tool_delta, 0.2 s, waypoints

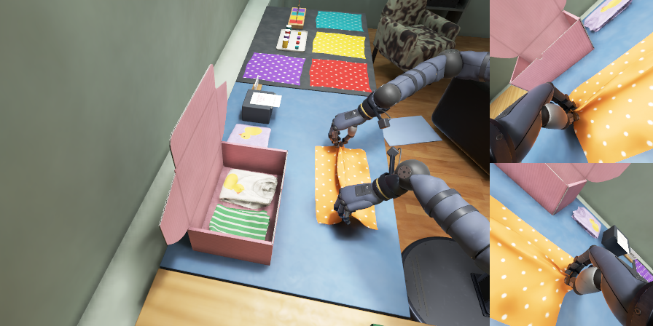R 328 743 776, 2 100 0, -99 2 13, 0, tips 15 40 124, 21 53 125, 5 53 125, -12 47 121, -28 49 109. L 290 742 494, 2 100 0, 99 -2 -16, 0, tips 16 -40 125, 22 -54 126, 5 -52 125, -12 -47 122, -28 -49 109. Base. Camera 1588, 0 73 68, 100 1 0

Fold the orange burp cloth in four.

R499499494t506537479i498481491m500488494r500500500l500501500 L500500494500500501500t505460477i497525488m500511495r500500500l500500500 B500500500
